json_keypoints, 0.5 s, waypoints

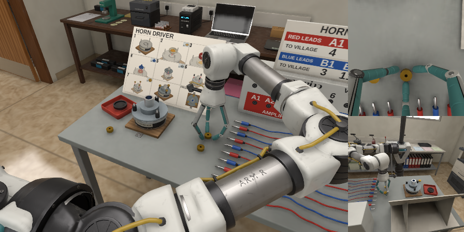R 608 -257 835, 0 0 -100, 73 -68 0, 33, tips 0 -23 200, 20 11 200, -20 11 199. Base. Camera 0 -333 1385, 75 25 -61, 32 -95 0
{"arm": {"points": [608.2, -257.7, 954.9, 589.1, -239.3, 834.9, 627.9, -275.6, 834.9], "thumb": [0.0, -22.8, 199.7], "index": [19.7, 11.2, 199.6], "middle": [-20.4, 11.4, 199.4]}, "base": [0.0, 0.0, 0.000]}

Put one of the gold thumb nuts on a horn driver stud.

{"arm": {"points": [608.3, -257.8, 952.6, 593.2, -242.9, 832.6, 624.0, -271.8, 832.6], "thumb": [0.0, -16.8, 199.7], "index": [14.7, 8.2, 199.6], "middle": [-16.4, 9.4, 199.4]}, "base": [0.0, -0.1, 0.000]}
